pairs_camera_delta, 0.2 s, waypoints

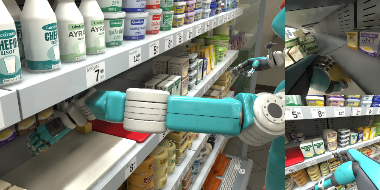R 325 -72 994, -78 63 -5, -31 -31 90, 63, tips 10 -8 81, 14 69 82, 3 70 83, -8 70 80, -19 69 68. L -254 115 726, -58 62 52, 55 -17 82, 35, tips 10 -3 82, 14 -48 83, 2 -49 83, -9 -49 80, -18 -57 72. Camera 421, 0 -94 -34

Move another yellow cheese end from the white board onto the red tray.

R: position x=+0 y=+0 z=+0 rotation rx=+0.0 ry=+0.0 rz=+0.1 | L: position x=+32 y=-25 z=+68 rotation rx=+0.0 ry=+14.6 rz=+5.5 grip=-14 thumb thumb_x=+1 thumb_y=-18 thumb_z=-2 index index_x=-1 index_y=+11 index_z=-3 middle middle_x=+0 middle_y=+4 middle_z=-1 ring ring_x=+0 ring_y=+2 ring_z=+0 little little_x=+0 little_y=+1 little_z=+0
